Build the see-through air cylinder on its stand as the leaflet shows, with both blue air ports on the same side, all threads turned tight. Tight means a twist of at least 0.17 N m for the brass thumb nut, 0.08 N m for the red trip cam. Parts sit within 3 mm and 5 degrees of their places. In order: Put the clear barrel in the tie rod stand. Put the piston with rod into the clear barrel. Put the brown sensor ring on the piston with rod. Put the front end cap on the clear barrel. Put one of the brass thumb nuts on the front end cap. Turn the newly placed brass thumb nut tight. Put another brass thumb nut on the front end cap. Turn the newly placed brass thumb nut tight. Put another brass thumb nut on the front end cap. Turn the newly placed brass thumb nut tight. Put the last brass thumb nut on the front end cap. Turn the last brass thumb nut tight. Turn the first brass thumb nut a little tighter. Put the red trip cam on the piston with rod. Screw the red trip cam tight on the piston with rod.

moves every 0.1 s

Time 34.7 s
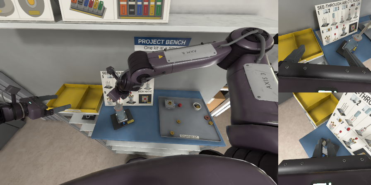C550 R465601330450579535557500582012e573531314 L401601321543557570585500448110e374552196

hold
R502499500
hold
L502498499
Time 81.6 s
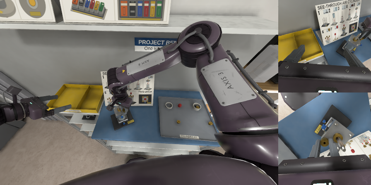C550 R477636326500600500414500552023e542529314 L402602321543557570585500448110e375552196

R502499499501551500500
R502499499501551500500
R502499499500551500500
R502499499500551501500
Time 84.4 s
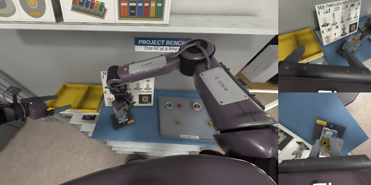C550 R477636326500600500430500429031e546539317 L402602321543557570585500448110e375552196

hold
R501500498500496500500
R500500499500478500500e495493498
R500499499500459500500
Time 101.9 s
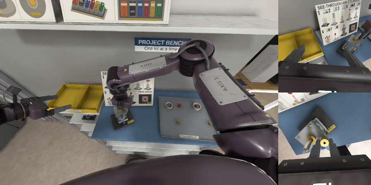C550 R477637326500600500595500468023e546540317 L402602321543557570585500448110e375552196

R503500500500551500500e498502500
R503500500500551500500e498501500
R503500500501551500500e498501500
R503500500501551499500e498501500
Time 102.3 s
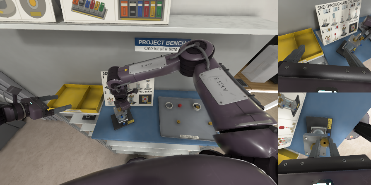C550 R477637326500600500545500411023e546540317 L402602321543557570585500448110e375552196

R503500500500551500500e498502500
R503500500500551500500e496498499
R503500499500551499500e496499499
R503500499500551499500e498501500
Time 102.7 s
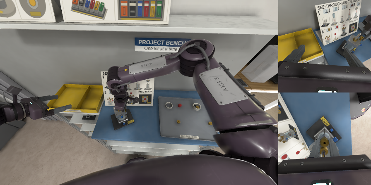C550 R477637326500600500469500405023e546540317 L402602321543557570585500448110e375552196

R503500499500548500510e498501500
R503500499500530500507
hold
hold
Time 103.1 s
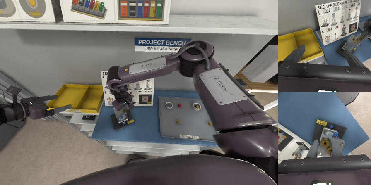C550 R477637326500600500430500429033e546541317 L402602321543557570585500448110e375552196

R501499498500496500500
R501499498500478500500
R501499499500459500500
R501500499500450500500e492486496
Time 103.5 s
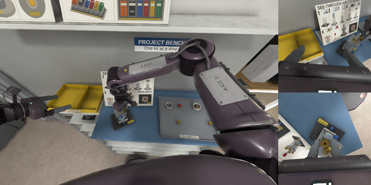C550 R477637326500600500456500410030e545539317 L401602321543557570585500448110e375552196

R501500499500449500500
R502499499500449500500
R502499499500449500500e491485494
R501499499500449500500
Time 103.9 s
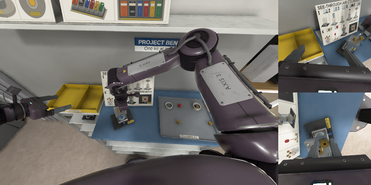C550 R477637326500600500532500405030e542532315 L401602321543557570585500448110e375552196

R501499499500449500500
R501499500500449500500e490486493
R502499499500449500500
R502499499500449500500e489485491
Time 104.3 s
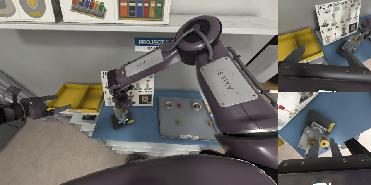C550 R477637326500600500590500456030e539525312 L401602321543557570585500448110e375552196

R501500499500449500500
R501499499500449500500e494495496
R502499499500450500500e499500500
R502499500499450501500e499501500
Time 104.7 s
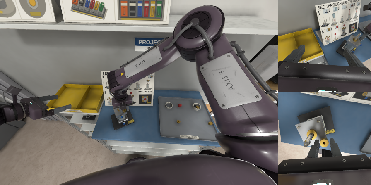C550 R477637326501600500595499531030e536522310 L402602321543557570585500448110e375552196

R501499500499449500500e498501500
R501499499500449500500e499503501
R501500498500449500500e498501500
R501500499500449500500e498500499
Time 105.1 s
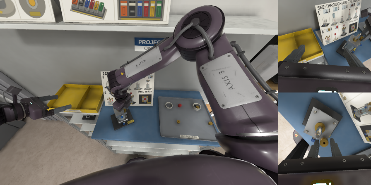C550 R477637326501600500545500589030e536521309 L401602321543557570585500448110e375552196

R501499499500449501500e499501500
R502499499500449500500e498501500
R502499499500449500500e497500499
R501500499500449500500e498502500
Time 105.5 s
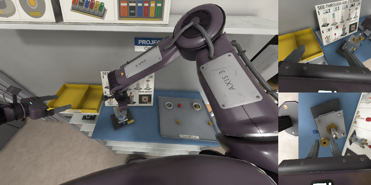C550 R477637326500600500469500595030e536521309 L401602321543557570585500448110e375552196

R501500499500449500470e498502500
R501499499500449500500e498501500
R502499499500453500500e497500499
R502499499500471500500
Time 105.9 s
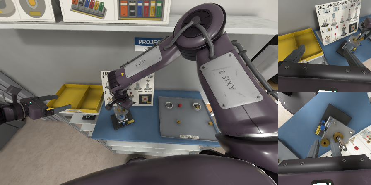C550 R477637326500600500412500548030e536521309 L401602321543557570585500448110e375552196

R501499499500490500500
hold
hold
hold
hold
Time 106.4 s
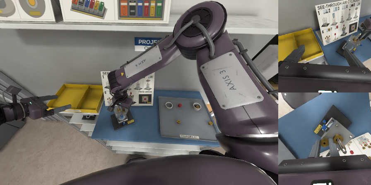C550 R477637326500600500408500540023e536520308 L402602321543557570585500448110e375552196

R502499499500522500500
R502499499500543500500
R502500499500550500500
R502500499500551500500
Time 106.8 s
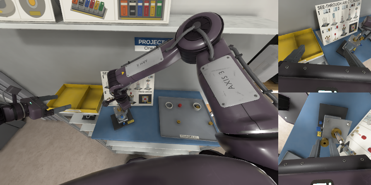C550 R477637326500600500448500585023e539524311 L402602321543557570585500448110e375552196

R502500499500551500500
R502500499500551500500
R502500499500551501500
R502500499500551501500
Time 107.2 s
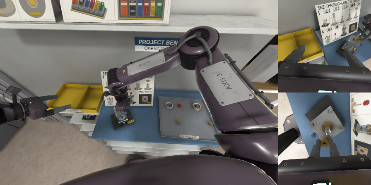C550 R477637326500600500523500597023e543532315 L402602321543557570585500448110e375552196

R502500499500551500500
R502500500500551500500e502514504
R501500500500551500500
R502500500500551500500
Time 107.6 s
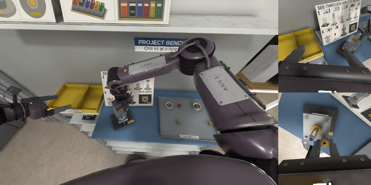C550 R477637326500600500585500553023e545538317 L402602321543557570585500448110e375552196

R502500500500551500500e499507501
R502500500501551500500e498502500
R502500500501551500500e498501500
R502500500500551500500e498502500
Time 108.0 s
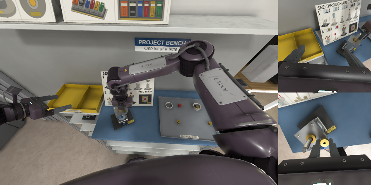C550 R477638326500600500597500478023e546541317 L402602321543557570585500448110e375552196

R502500500500551500500e496499499
R503500500500551500500e496499499
R503500500500551500500e498501500
R503500500500551499500e497502500
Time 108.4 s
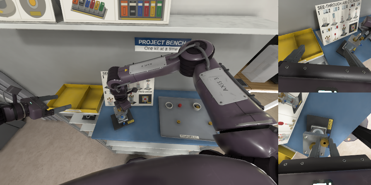C550 R477637326500600500553500415023e546540317 L402602321543557570585500448110e375552196

R503500500500551499500e497501500
R503500500500551500500e498502500
R503500500500551500500e496498499
R503500499500551499500e495499499
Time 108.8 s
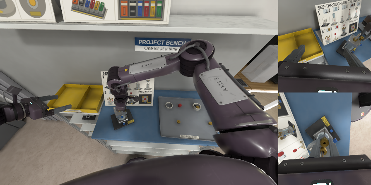C550 R477637326499600500478500402023e546540317 L402602321543557570585500448110e375552196

R503500499500551499500e497502500
R503500499500548500500e498502500
R503500499500529500500
R503500499500510500500
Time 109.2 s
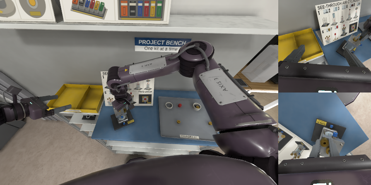C550 R477637326500600500430500428023e546541317 L402602321543557570585500448110e375552196

hold
hold
R502499499500500500500
hold
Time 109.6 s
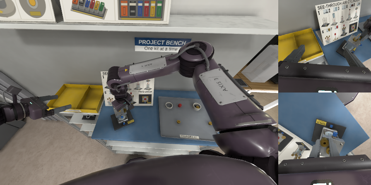C550 R477637326500600500429500430023e546541317 L402602321543557570585500448110e375552196

hold
hold
R502499499500499500510
R502499499500499500507
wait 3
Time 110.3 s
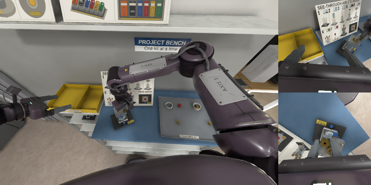C550 R477637326500600500429500430030e546541317 L402602321543557570585500448110e375552196

hold
R500500499500498500500
R501500499500482500500
R502499498500463500500
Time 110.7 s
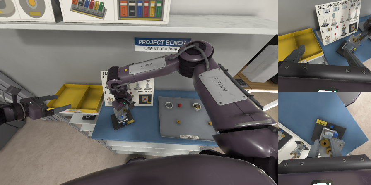C550 R477638326500600500438500422030e546540317 L401602321543557570585500448110e375552196

R502499498500453500500e492486496
R502500499500451500500
R502499499500451500500
R502499499500451500500
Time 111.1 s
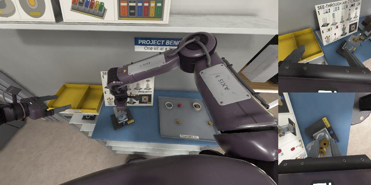C550 R477637326500600500506500400030e543534316 L401602321543557570585500448110e375552196

R501499500500451500500e490485494
R501500499500451500500
R501499499500451500500
R501499499500451501500
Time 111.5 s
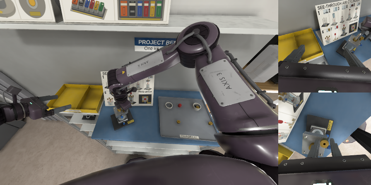C550 R477638326501600500573499431030e540528313 L401602321543557570585500448110e375552196

R502499499500452501500e490486492
R502499499500452500500
R501499499500451500500
R501499499500451500500e495496497
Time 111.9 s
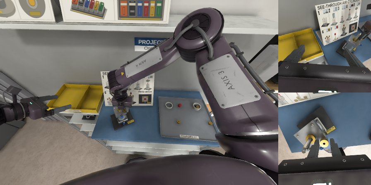C550 R477637326500600500600500499030e536522310 L401602321543557570585500448110e375552196

R502499499500451500500e499501500
R502500500500452501500
R502500500500451501500e498499499
R501498499500452500500e500505503
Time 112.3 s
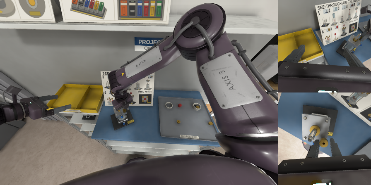C550 R477637326500600500574500567030e536521309 L401602321543557570585500448110e375552196

R501494499500468500500
R503488499
R511488498501501501500
R520493496502506503500
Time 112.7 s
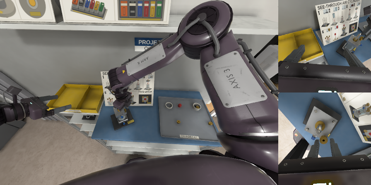C550 R479634326500600500553500585030e540519309 L402602321543557570585500448110e375552196

R532496496504510504500
R543498496505513505500
R549499496505515506500e556502502
R549501497506515507516e564515502
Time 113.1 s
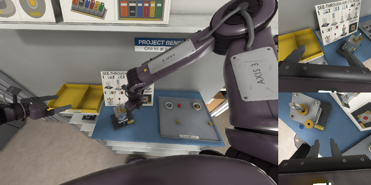C550 R496633324493599508568499573030e560518310 L402602321543557570585500448110e375552196

R548505499506515506500e563522499
R547508501506516505500e561530495
R545512504507516505500e559539491
R544515506508515504500e557542485
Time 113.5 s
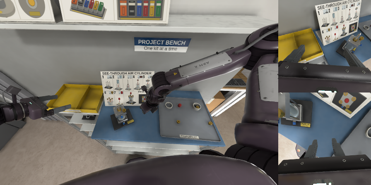C550 R516636325487597521584499555046e588530307 L401602321543557570585500448110e374552196

R545516506508515504500e555543476
R546517505508515504500e551541469
R546518502508515503500e546536462
R547518499508516503500e541527456
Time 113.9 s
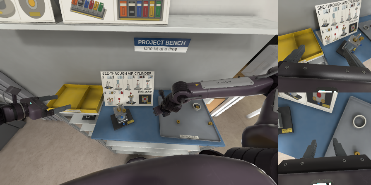C550 R535644327489593535594499534046e611548293 L401602321543557570585500448110e374552196

R546518495508516503500e537522450
R545517490508515502500e533520443
R546517486509515502500e528512438
R547517484509515501500e521502440
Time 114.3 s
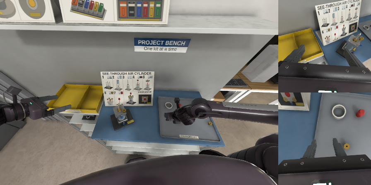C550 R556653323496588548599499511046e626556268 L401602321543557570585500448110e374552196

R543515484508514501500e514498452
R541514484507513501500e507492467
R533511488506510500500e503491484 Le499498501
R523507492505506500500e501494495 Le500500500
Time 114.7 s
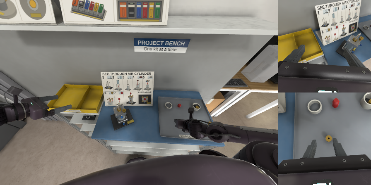C549 R573659317506582556600499491046e629554253 L401603321543557570585500448110e373552197

R511504496503503501500
hold
R500499500
hold
hold
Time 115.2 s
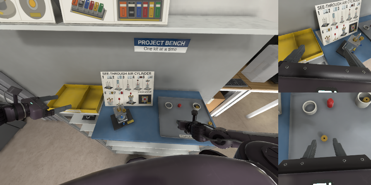C549 R576660316507581558599500489046e629553252 L401602321543557570585500448110e374552197

hold
R499500499
R498501499
hold
hold
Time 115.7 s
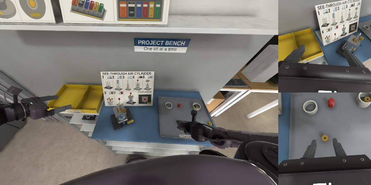C549 R575660316506581558599500489046e629553253 L401603321543557570585500448110e374552197

R500500500e500504497 Le500506500
R501505503
R501510506
R501515510
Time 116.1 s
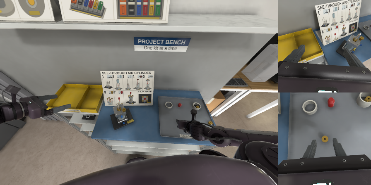C549 R576661318507581558599500489046e629554254 L401601321543557570585500448110e374552197

R502519511
R502518509
R501515505
R500512502
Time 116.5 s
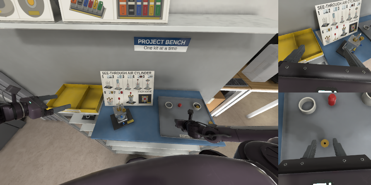C550 R576669322507581558599500489046e627558262 L401601321543558570585500448110e374552196

R500509501
R501505500
R500502499
hold
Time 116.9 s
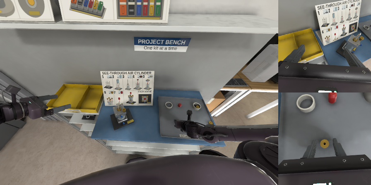C550 R576672322506581558599500489046e626560265 L401601321543557570585500448110e374552196

R501500499500500500460
R501499499500500500460
R500499500500500500460
R500499500
hold
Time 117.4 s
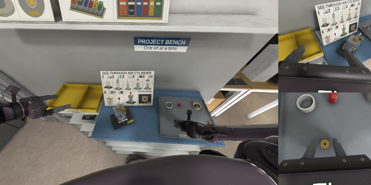C549 R576672323506581558599500489045e626560265 L401601321543557570585500448110e374552196

hold
R500500499500500500469
hold
hold
hold
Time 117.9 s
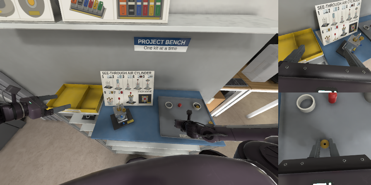C549 R576672323507581558599500489023e626560265 L401601321543557570585500448110e374552196

R500491499
R498481500
R490477503501497500500
R480477508501494500500
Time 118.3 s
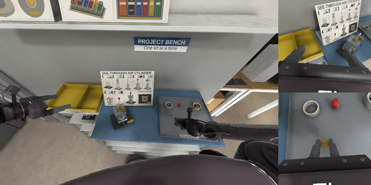C549 R573665324505581559600500492023e627557261 L401601321543557570585500448110e374552196

R469476513500491500500
R461475516500488500500
R458474516500487500500
R457473515500487500500
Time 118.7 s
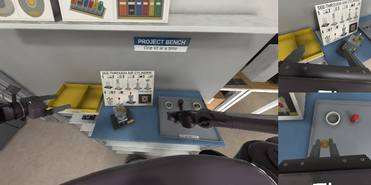C550 R556653331494581559600500510023e626558265 L401601321543558570585500448110e374552196

R457473513500487500500
R456474511500487500500
R455474508500487500500
R455473506500487500500
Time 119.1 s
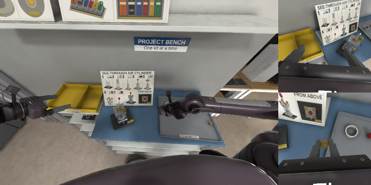C550 R536642336483581556596500530023e621560278 L401601321543557570585500448110e374552196

R455473505500487500500
R456474503500487500500
R456473500500486500500e475493533
R456472498500486500500
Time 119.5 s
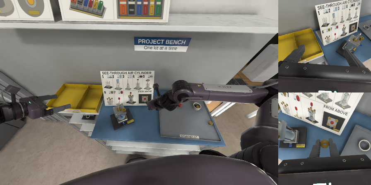C550 R516630337471581552587500549023e612558292 L401601321543557570585500448110e374552196

R457471495500486499500
R457470492500485500500
R457470490500484500500
R457471489500484500500
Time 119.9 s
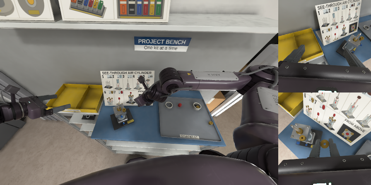C550 R497617334461581543574499568023e600554304 L401601321543557570585500448110e374552196

R455477490500484500500e468489521
R452485493500484501500e466491520
R450494497500484501500
R450502499500485500500
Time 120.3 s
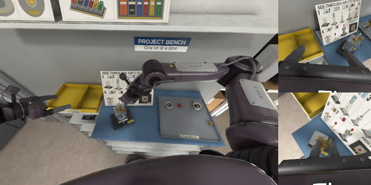C550 R475612333452581532555499583023e585550313 L401601321543557570585500448110e374552196

R453506501500486501500
R458509502500488501500
R470508502500491501500
R481505501500494501500
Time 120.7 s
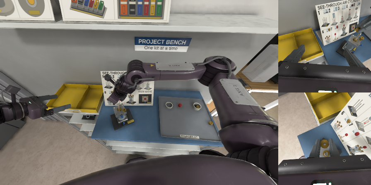C550 R458616333447581524541500591023e571553317 L401601321543557570585500448110e375552195

R492502500
R500500499500499500500
hold
hold
